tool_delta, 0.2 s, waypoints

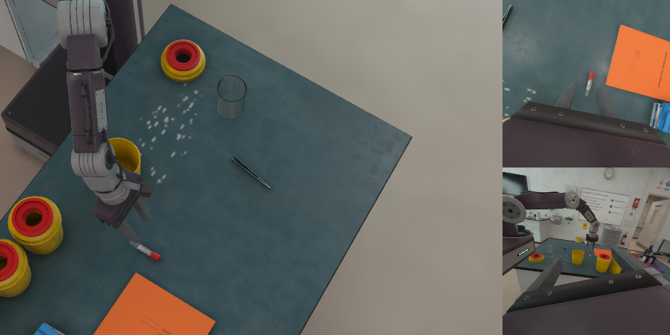R -646 1384 917, 86 10 -51, -45 -36 -82, 110. L -130 1607 538, 28 94 -19, -48 -3 -88, 44. Camera 1710, 7 92 39, 100 -7 0

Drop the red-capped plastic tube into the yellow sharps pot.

R500500500500500500500 L497512542501508506500
